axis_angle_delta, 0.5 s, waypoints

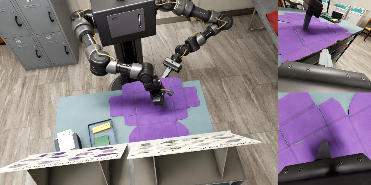R 580 99 17, 13 29 -95, 92 -39 1, 0. L 398 146 22, 57 -74 -35, -79 -61 -1, 0. Base. Camera 1301 -112 1279, -55 6 -83, 23 97 -8

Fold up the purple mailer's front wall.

right position: -0.1 0.0 -1.5; rotation: -0.50 0.86 0.09 0.9
left position: 3.3 -0.3 3.5; rotation: 0.73 0.68 0.05 2.9
base: 0.0 0.0 0.0
